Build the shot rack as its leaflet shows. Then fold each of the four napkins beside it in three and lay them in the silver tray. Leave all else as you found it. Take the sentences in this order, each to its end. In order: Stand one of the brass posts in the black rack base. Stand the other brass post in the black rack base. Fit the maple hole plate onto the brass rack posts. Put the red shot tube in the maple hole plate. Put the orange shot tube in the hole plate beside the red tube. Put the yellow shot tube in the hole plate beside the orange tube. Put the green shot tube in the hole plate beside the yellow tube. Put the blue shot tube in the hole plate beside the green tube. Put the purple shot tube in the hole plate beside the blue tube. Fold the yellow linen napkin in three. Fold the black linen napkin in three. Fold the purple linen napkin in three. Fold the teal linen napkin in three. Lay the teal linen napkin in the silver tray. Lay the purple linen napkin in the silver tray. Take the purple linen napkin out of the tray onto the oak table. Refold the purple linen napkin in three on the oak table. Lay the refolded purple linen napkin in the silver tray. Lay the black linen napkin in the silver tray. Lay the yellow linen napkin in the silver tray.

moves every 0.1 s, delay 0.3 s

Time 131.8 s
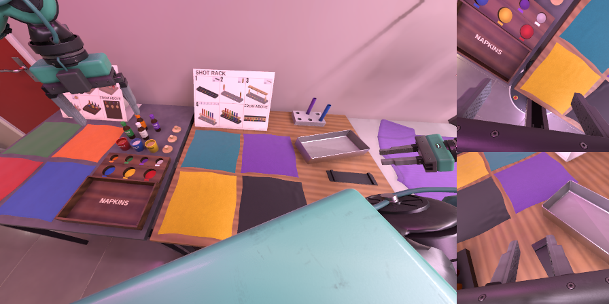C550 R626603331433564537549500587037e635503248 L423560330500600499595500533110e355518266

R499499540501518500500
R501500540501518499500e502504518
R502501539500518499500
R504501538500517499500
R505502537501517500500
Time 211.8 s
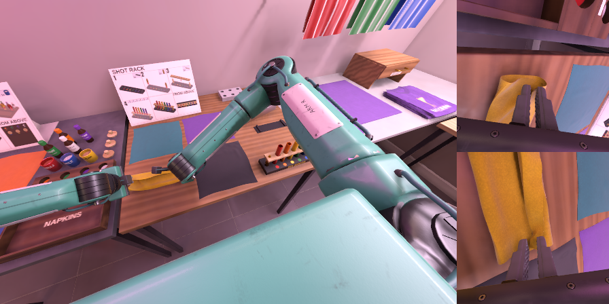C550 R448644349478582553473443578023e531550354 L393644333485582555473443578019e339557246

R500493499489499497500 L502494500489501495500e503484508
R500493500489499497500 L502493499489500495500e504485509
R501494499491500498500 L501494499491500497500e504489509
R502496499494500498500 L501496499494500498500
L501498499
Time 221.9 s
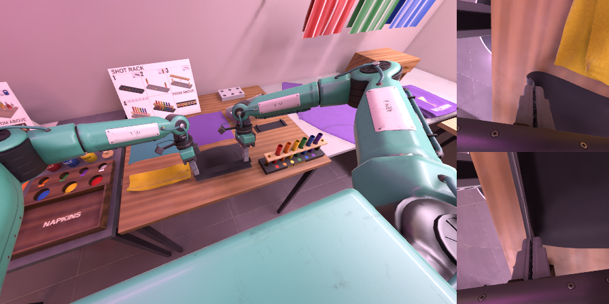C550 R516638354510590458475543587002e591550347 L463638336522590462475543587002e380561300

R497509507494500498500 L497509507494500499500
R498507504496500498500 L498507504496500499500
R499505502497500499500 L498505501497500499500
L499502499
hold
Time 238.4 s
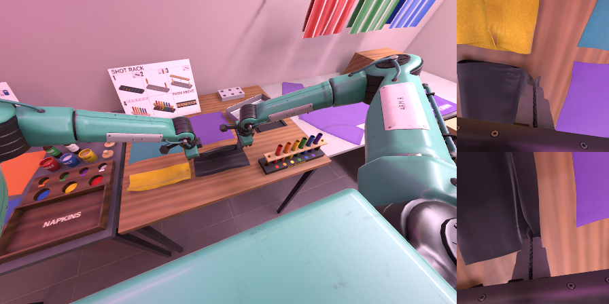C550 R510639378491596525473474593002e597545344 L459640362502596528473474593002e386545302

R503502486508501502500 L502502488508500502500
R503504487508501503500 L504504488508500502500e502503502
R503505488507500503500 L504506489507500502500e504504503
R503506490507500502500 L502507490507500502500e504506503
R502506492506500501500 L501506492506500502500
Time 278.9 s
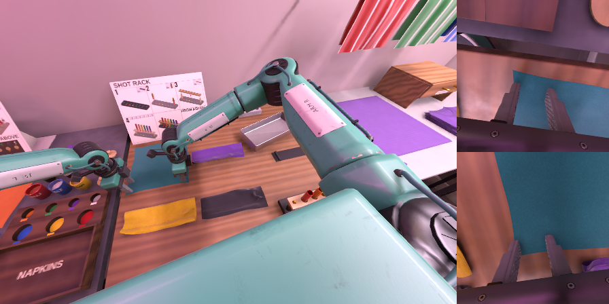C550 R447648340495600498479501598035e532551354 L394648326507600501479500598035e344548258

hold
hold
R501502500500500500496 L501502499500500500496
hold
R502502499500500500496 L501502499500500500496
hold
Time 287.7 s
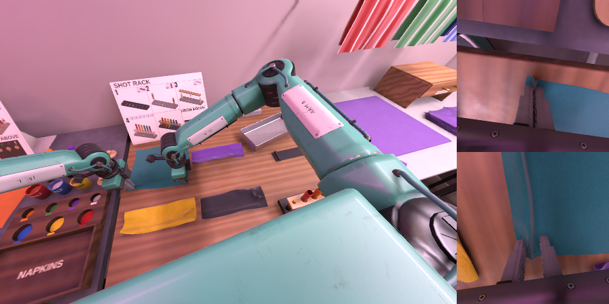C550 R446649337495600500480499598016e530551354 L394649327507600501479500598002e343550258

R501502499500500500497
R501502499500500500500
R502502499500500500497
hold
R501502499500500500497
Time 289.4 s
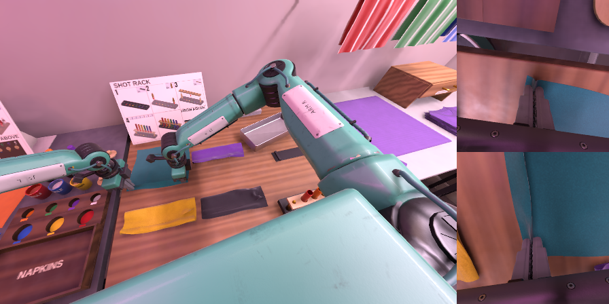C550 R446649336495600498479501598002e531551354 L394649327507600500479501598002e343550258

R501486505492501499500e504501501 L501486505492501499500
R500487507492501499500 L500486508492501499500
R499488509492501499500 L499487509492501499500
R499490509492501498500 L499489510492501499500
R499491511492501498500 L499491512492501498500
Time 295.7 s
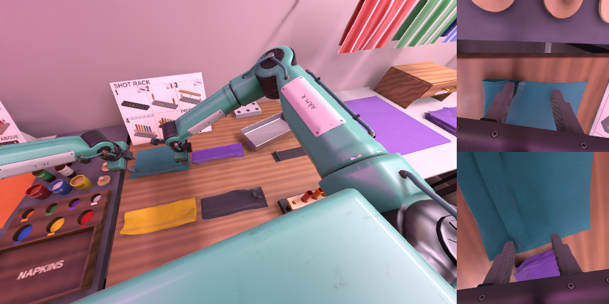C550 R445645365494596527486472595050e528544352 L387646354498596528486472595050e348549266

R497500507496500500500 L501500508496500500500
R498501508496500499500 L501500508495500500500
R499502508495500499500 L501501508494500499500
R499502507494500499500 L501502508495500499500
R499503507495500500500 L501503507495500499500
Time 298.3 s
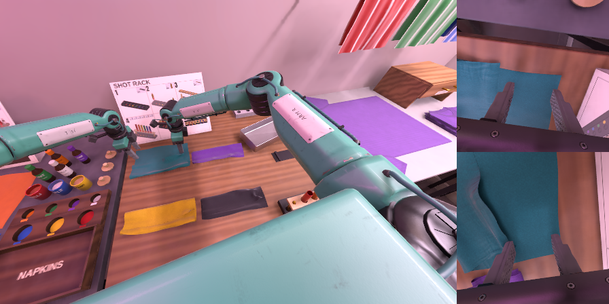C550 R438645382494600502480497598050e524558352 L387645370508600504480498598050e361555283

L500499501
R501499500 L500499500500500500500
hold
hold
R502500499500500500486 L501499499500500500485
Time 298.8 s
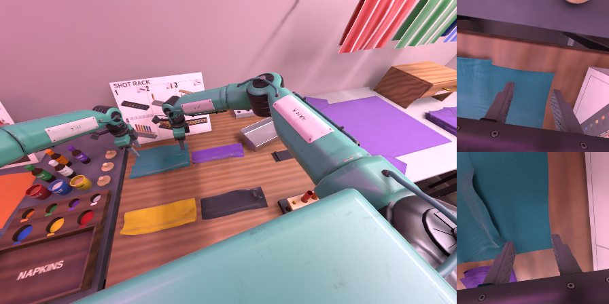C550 R439644385495600499478500598050e524559352 L387645372507600502479500598050e363556285

R502502499 L501501499
R502503499 L501503499
R501504499 L501504499
R501505499 L501505499
R501506499 L501506499
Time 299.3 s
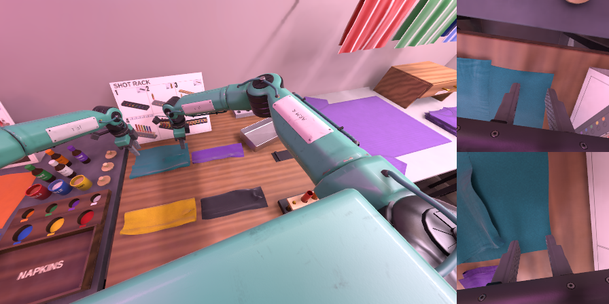C550 R439645385495600499478500598036e524559352 L387646372507600501479500598035e363556286

R501505499 L501505499
R501505499 L501505499
R501504499 L502504499
R501503499 L502503499
L501502500
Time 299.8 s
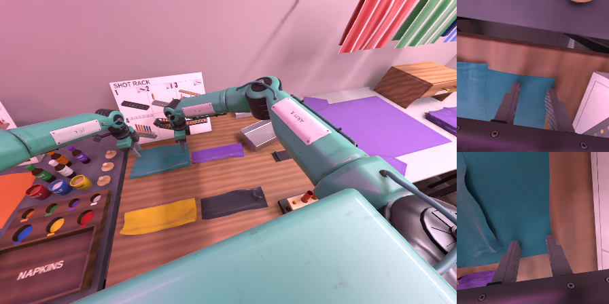C550 R439648385495600499478500598036e524561352 L387649372507600502479500598035e364558286

hold
hold
R501502499500500500496 L501501500500500500496
hold
R501502498499500500496 L500501499500500500496
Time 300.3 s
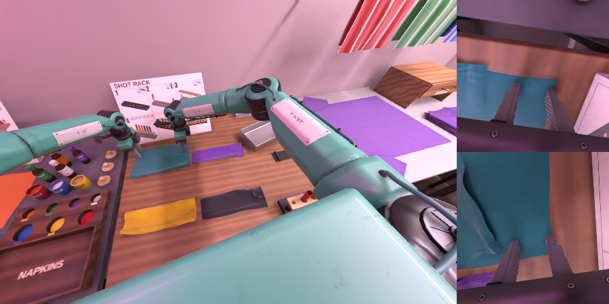C550 R439649385495600499478500598036e523562352 L387650373507600501479500598035e364559287

hold
R501502498500500500496 L501501499500500500496
hold
R501502499499500500496 L501501499500500500496
hold
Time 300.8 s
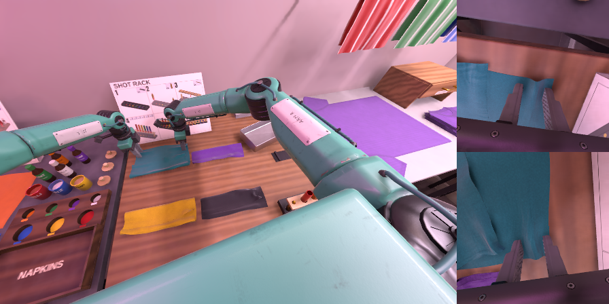C550 R439649385495600499478499598024e523562352 L387650373507600501479500598023e364559287

R501502499500500500496 L501501500500500500496
hold
R501502498499500500496 L501501499500499500496
hold
R501502498500500500497 L501501499500500500497
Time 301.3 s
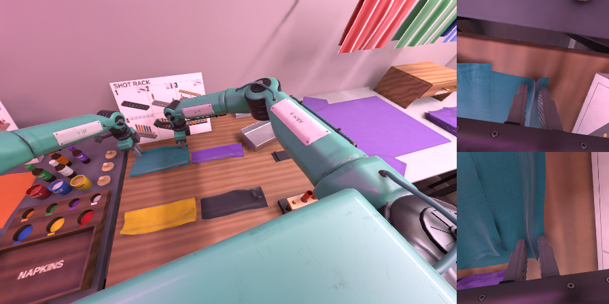C550 R439649385495600500478499598016e523562352 L387650373507600501479500598015e364559287

hold
R501502499500500500497 L500501499500500500497
hold
R501502499499500500497
hold
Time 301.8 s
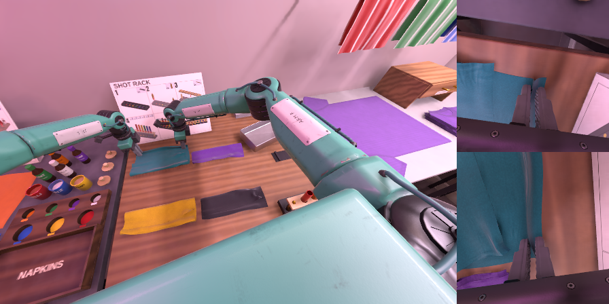C550 R439649385495600500478499598002e523562352 L387650373507600501478500598002e364559287

L501501499500500500497
R502502499500500500505
hold
L501501499500500500505
hold
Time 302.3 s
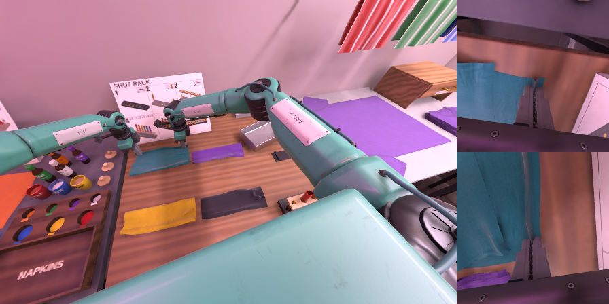C550 R439649385495600499478500598002e523562352 L387650373507600501478500598002e364559287

hold
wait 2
R501501498501500500500 L501499499501500501500
R501498498502500501500 L501497499502500501500e500495499
R502495498504500501500 L501493498504500501500
R502491498505500501500 L501489497506500501500
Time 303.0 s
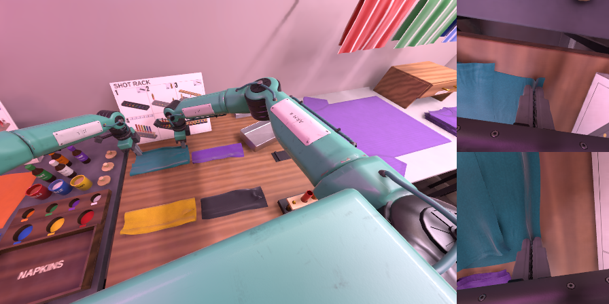C550 R439649385495600499478500598002e523562352 L387650373507600501478500598002e364559287

R502488496506500502500e504485502 L502487495507500502500
R502486495508500502500 L503486494507500502500
R503487493508500502500 L503487493508500502500
R503489492508500502500 L503488492508500501500
R503490491508500502500 L503490490508500501500
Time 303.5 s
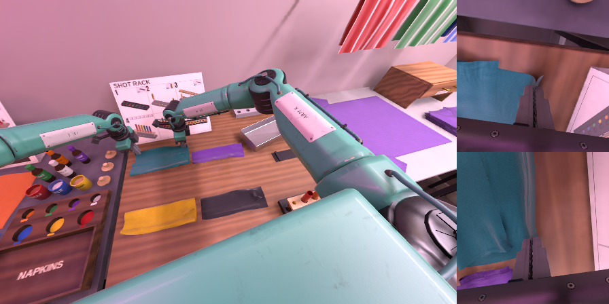C550 R440645384493599509478490597002e526557352 L388646371504599511479490597002e360554283

R504491490507501502500 L503491489508500502500
R504493489507501502500 L503493488508500502500
R504495489508500502500 L504494488508500502500
R504497488508500501500 L504496487508500502500
R504498488508500501500 L504498487508500502500
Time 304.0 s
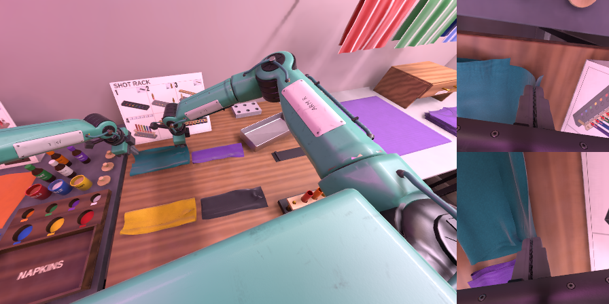C550 R441640380489597523480475595002e529547353 L389641367502596526479475594002e354549274

R504500488508500502500 L504500487507500502500e495497491
R505501488508500502500e494492497 L504501487507500502500
R505503489507500502500 L505503488508500502500
R504505489507500502500 L504504488508500502500
R503506491507500502500 L503506489507500502500
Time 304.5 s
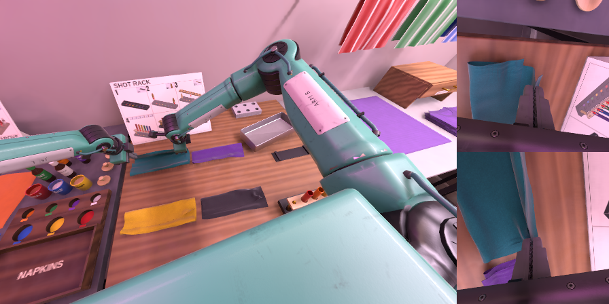C550 R442639374487592538480460590002e529541352 L390640360499592540480461590002e349546267

R503506493506500501500 L503506492506500502500
R502504495504500501500 L503504495505500501500
R502502496503500501500e501510502 L502502496503500501500
R502501498
L502499499
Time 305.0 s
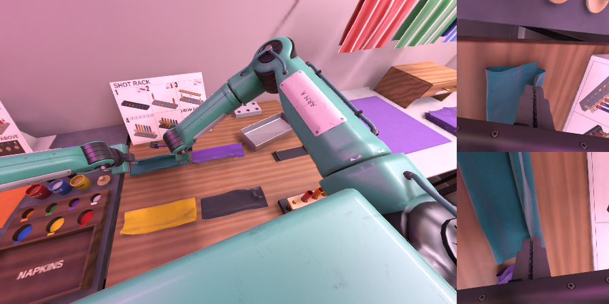C550 R443642369484586549481449584002e527539351 L391642355496586552482449584002e345549261

hold
hold
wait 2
R501499500500500500540 L501499500500500500540
R501498500498500499540 L501499500498500499540
R501497499494500499540 L501498499494500499540
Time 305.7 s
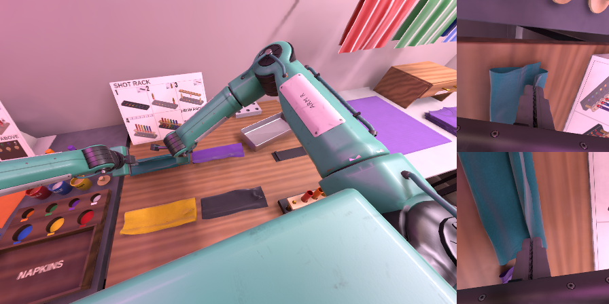C550 R443643369483585550482447583002e527542352 L391643354496585553482447583002e344551260

R501496500490500498500 L501496499490500498525e507493512
R502496500486500497500 L501496500486500497500e506496511
R501495500485500496500 L501495500485500496500e507498513
R501495499485500496500 L501495499485500496500
R500495498488500498500 L501495499488500497500
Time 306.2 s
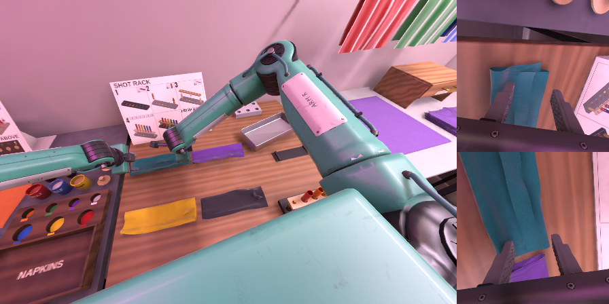C550 R443642369485589543481455587050e528541352 L391643354497589546481455587050e346548262

R501497499492499499500 L502496499492500498500
R501498499496499499500 L502497499496500499500
hold
L501499499
L501499499500500501500
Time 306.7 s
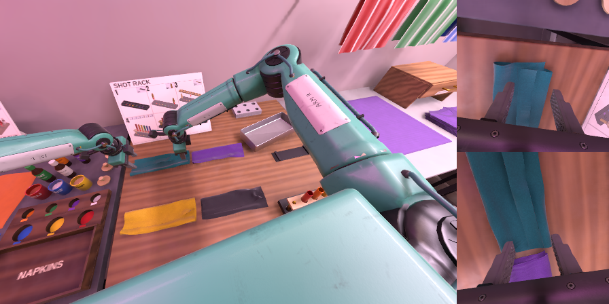C550 R443640369490597520479478595050e531544353 L391641354503597523479478595050e349547267

hold
R502499500499500500500 L501499499499500500500
R502499500497500500500 L500500499497500500500
R503500500495500499500 L500500498495499499500
R504500500491499497500 L499500497491499499500
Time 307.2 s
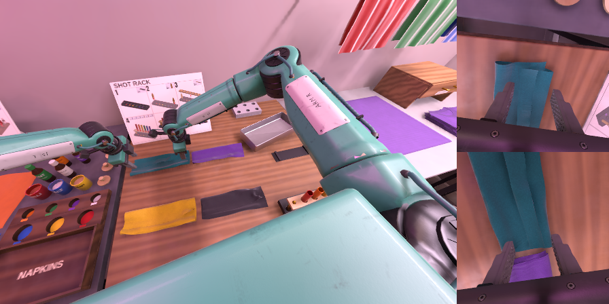C550 R443640369491598519479479595050e531544353 L391641354502597522479479595050e349547267

R505500501488499495500 L498501497487499499500
R506501501486499495500 L498501497485499498500
R506501501486499495500 L498501496484498498500
R505500500486498495500 L498501495485498498500
R505499500487498496500 L498500495486499498500
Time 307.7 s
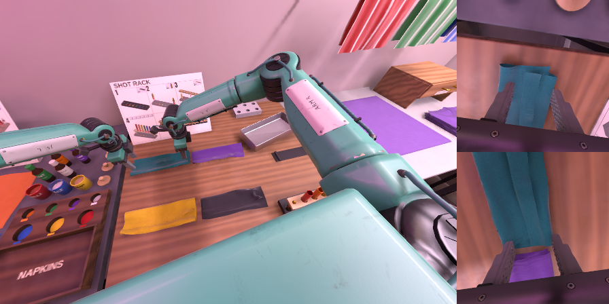C550 R444640369494599508477490597050e532548354 L390641354503599511478490597050e351548271

R504499500489499497500 L499499496489499499500
R503499500493499497500 L501499498493499499500
L501498498496500499500
R502499499499500500500
hold
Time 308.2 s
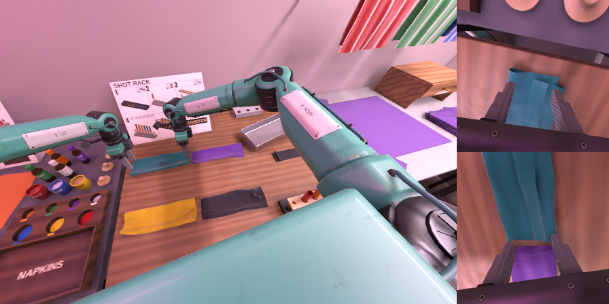C550 R446641369502598481475519595050e529556353 L389642351507598482475519595050e357551279

L501499500
hold
R500500499 L501501499
R500501499 L501502499
R500503499 L500503499
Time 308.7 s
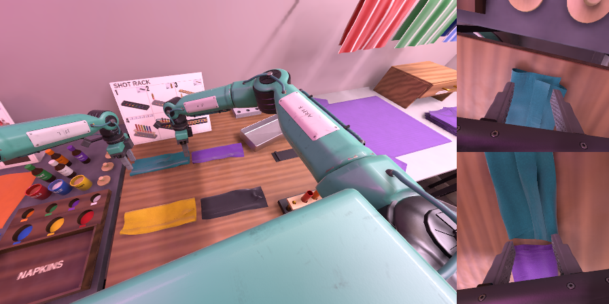C550 R447641369504597477475523594050e529557353 L389642351508597479475523594050e358551280

R500504499500500499500 L501505499
R500505498499500499500 L501506499499500501500
R500504497 L501506499
R501502495 L501506498499500500500
R502500494 L502505497
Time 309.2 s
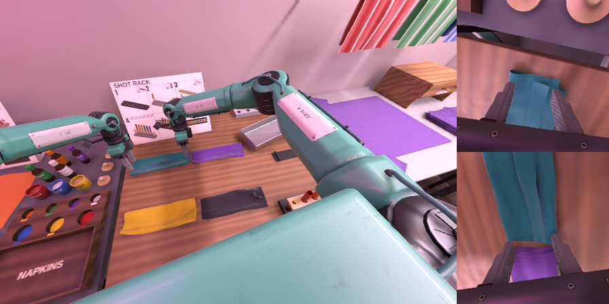C550 R446643369504597477475523594050e527558353 L389644351508597479475522594050e358553280

R503499494 L502502495
R503498494499500500500 L503499493500500500500
R503497494498500500500 L503496493499500500500
R503496494498500500500 L503494494498500499500
R502496496498500499500 L502495496498500499500
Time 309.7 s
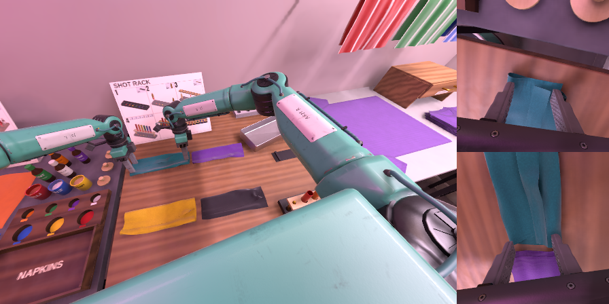C550 R446644367505597476475524594050e528559353 L389647350508597477476524594050e359554281

R501497497 L501496497498500500500
R501498498499500500500
hold
R502499499
hold
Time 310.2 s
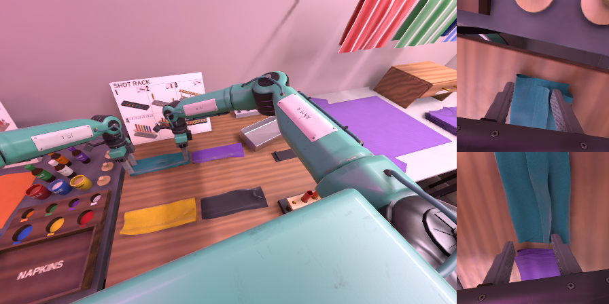C550 R447643365506596473476527593050e528559353 L390646348508596474476527593050e358554280

hold
R501499498 L502498498e503497503
R501498496e498498499 L503498496e502497502
R502498494 L505497495
R502498492501500500500 L505496493501500500500
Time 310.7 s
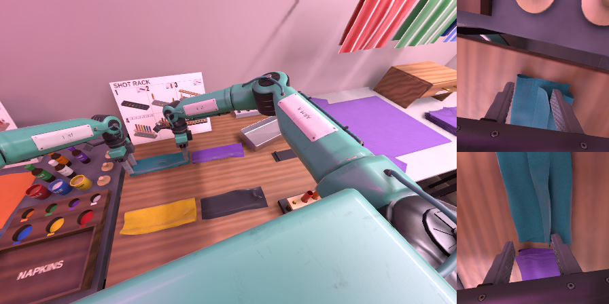C550 R447643365505596473476528593050e528559353 L390646348508596474476527593050e358553280

R503499491502500501500 L505497492502500500500
R503499491503500501500 L505498492503500501500
R502500491504500501500 L505500492504500501500
R502500491504500501500 L505500492504500501500
R503501492504500502500 L504501492504500501500
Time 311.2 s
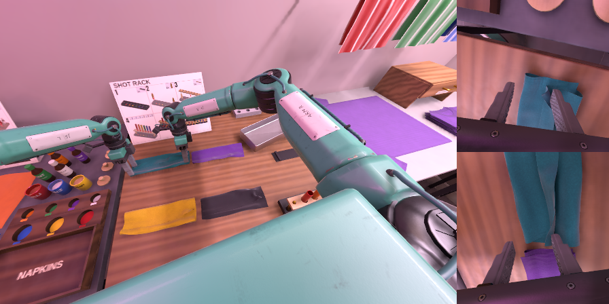C550 R447642361505596474475526593050e530557353 L391645345508597475476526594050e357551278

R503501492505500502500 L504501492505500502500
R503501493505500501500 L504500492505500502500
R503500493504500501500 L503500492505500501500
R503501494503500501500 L502500494
R502501495502500501500 L502500496502500501500
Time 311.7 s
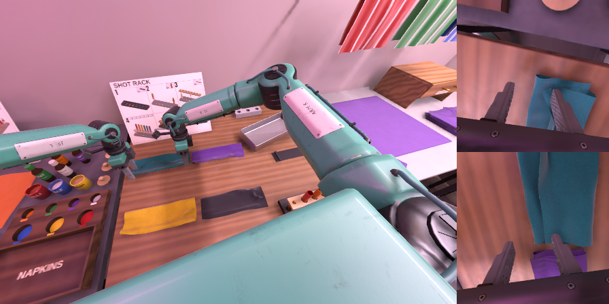C550 R448643357503598482475518595050e532553354 L393645341506598483475518595050e353549274

hold
R502499499501500500500
hold
hold
R500495500500503500486 L501495500500497500486
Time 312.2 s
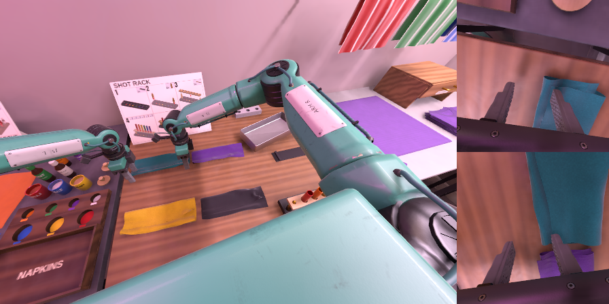C550 R449644355501599487475513596050e533552354 L394646338504599489475512596050e351548271

R500491501500506500500 L502490501500494500500
R499486502501510500500 L502486502501490501500
R499484503501513499500 L501484504501486501500
R498487503501515499500 L501486505501485501500
R498491503501516499500 L502490505500484501500
